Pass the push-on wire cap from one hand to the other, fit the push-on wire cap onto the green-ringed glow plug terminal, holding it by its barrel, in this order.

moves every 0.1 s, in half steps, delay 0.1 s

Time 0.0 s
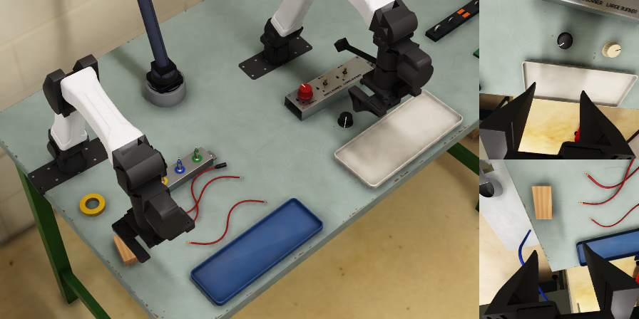C551 R453830469500600500581500559075 L572830558499600500580501560075

hold
L493502498500496500500
R504500502497500500496 L479504493500490500493
R507500505 L456506486500480500500
R508498507494500499473 L431508478499470498495
R512498509492500499500 L415512473499462498500
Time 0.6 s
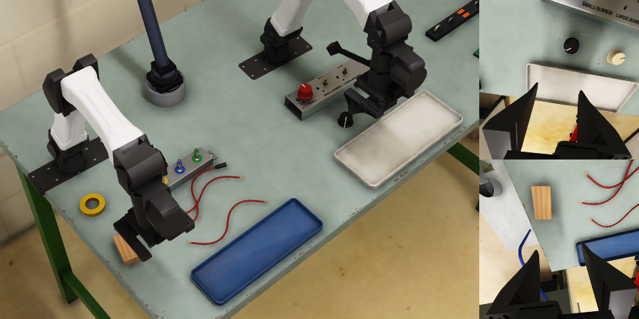C551 R454831470500600500580500560060 L567831557499600500575501566063

R516496510490500497500 L407516469499458498494
R517496512489500499500 L405518470500458500500
R520496515489500499500 L402518470500456500495
R521496517488500497500 L402516473500456500500
R522494518488500497500 L401516471499456498494
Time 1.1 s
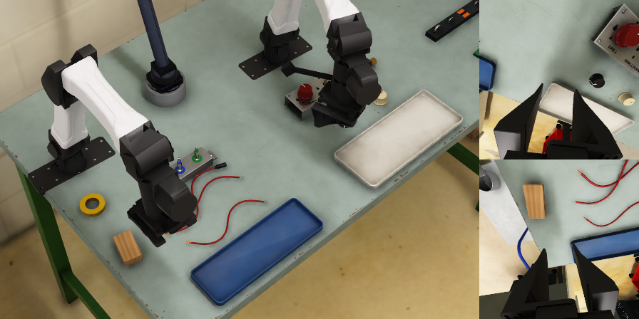C551 R458830473502600492580503560044 L545835550499600500549501587052

R520494519486500498500 L402516473500456497500
R519496518488502497500 L401518471502456499495
R519496518488502497500 L401518471500456500500
R519496518489500496500 L402518470499456498494
R517494515489500496500 L402518470499456498500
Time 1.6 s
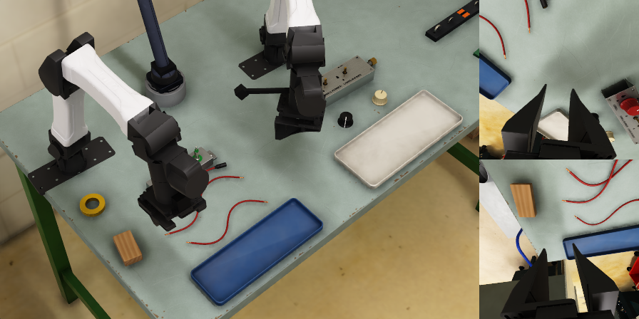C551 R462829477504599484580507560044 L524838544499600500519500598041

R517494515489500496500 L403518467500456500495
R516496513489502496500 L407522469500458500500
R513496513492502496500 L412526470502460499500
R510496510492500496500 L426534474500470500500
R509498508 L445544482499480498500
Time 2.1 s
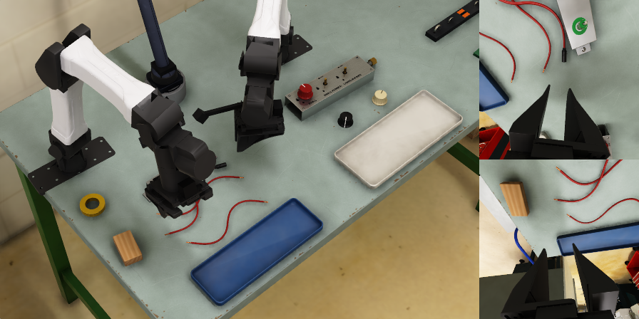C551 R466828481507597476580509559044 L500844536500600500483500598030

R507498505496500498500 L464546490499490498500
R505498503496502498500 L481538495
L492524496
L496514498
hold
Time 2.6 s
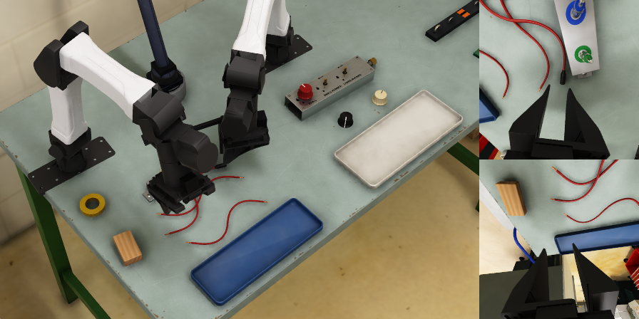C551 R467828482508596474580509559044 L493851535500600500477500597030

hold
hold
L501508502
L502514503500498500496
L503522508500500500500
L502528509
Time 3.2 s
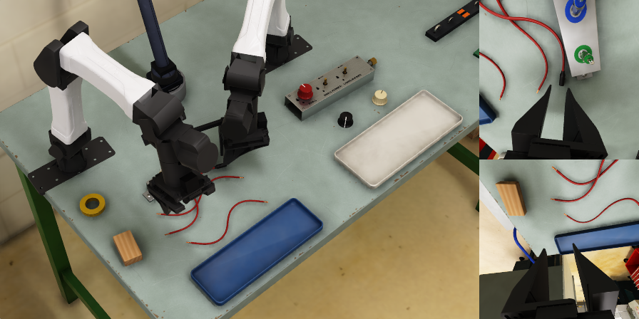C551 R467828482508596474580509559044 L494853535500600500476500597026

L502532506
L502530503
L500524500
L500518500500500500497
L500510500500500500497
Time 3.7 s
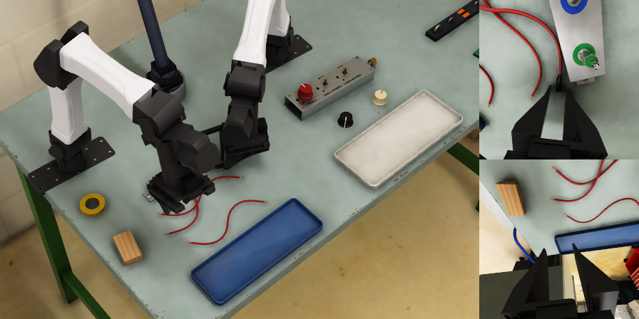C551 R467828482508596474580509559044 L494860536500600500476500597026

L500506500
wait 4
L500506500499500498477
hold
L502506496499500498500
L503506490
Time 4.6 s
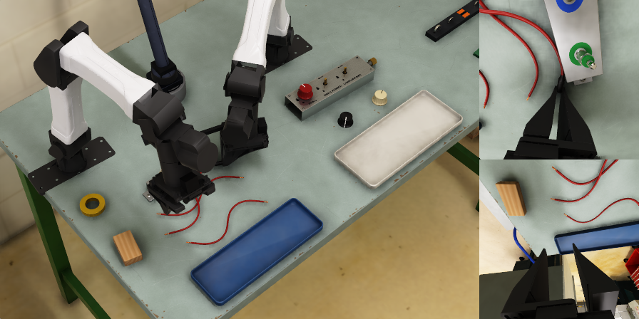C551 R467828482508596474580509559044 L494860538499600501477499597009

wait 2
L501494492
L502480493
L501462494497500505500
R500498500 L499448496496500511500
R506498508493502495500 L496446495492498522500
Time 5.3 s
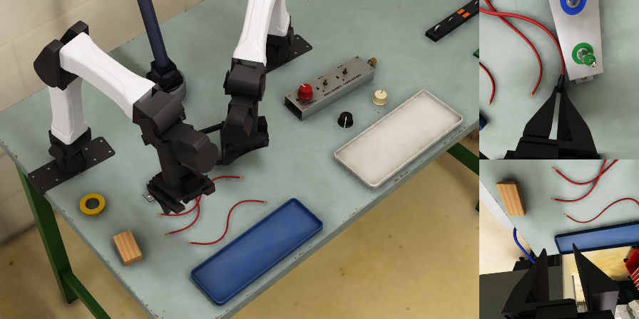C551 R467828482508596474580509559044 L494857536499600500476500597009

R515496519488502491500 L495448494488498530500
R529492536483500485500 L495452494484498535500
R539490553475500479500 L494454492484498538500
R542488563473502473500 L494454489485496540500
R539488569475504469500 L494454489485496540500
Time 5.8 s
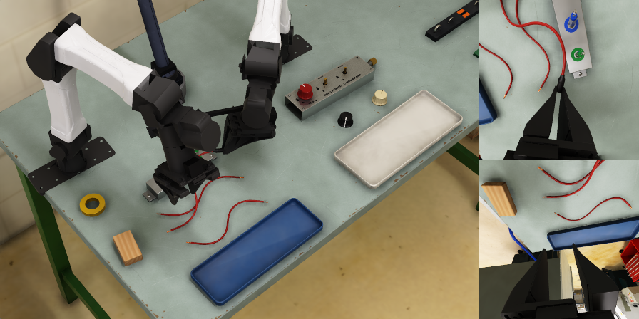C551 R472827489517592464581508559044 L493845535477597491474503596009

R534486572481502466500 L495454491484496538500
R530486573481502464500 L495454491483498539500
R526484571486502463500 L495452491483498539500
R522484569489504460500 L494452489484496538500
R516486566492502461500 L495452491484496538500
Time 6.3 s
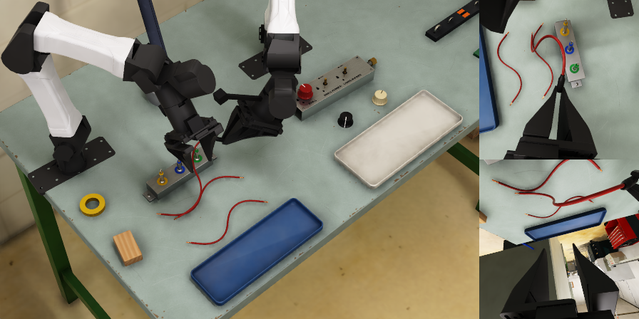C551 R479824504538579451582496558044 L492836533451585480469505595009

R511486565496502460500 L495456491486496537500
R508486565499502460500 L497464492488498530500
R505486565502502458500 L498474494491498520500
R502488564505500458500
R498488562509498457500
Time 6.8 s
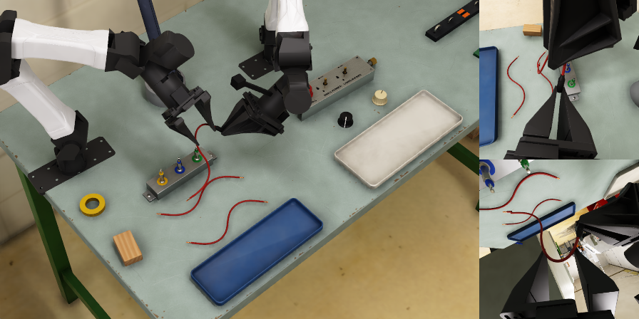C551 R483821521562559448576470557044 L492827532431566470465506594009

R494488561512498460500
R494486553513498462500 L500494497
R495488542511500469500
R497492528510500477500
R500494516
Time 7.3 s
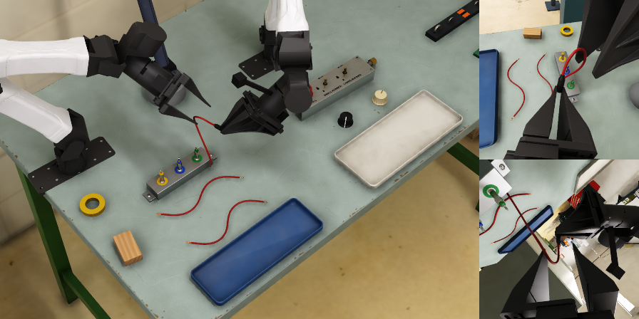C551 R481818534578542454562444555044 L491826532430565470465506594009

hold
hold
hold
R508502494499502496494
R516508485496504495485
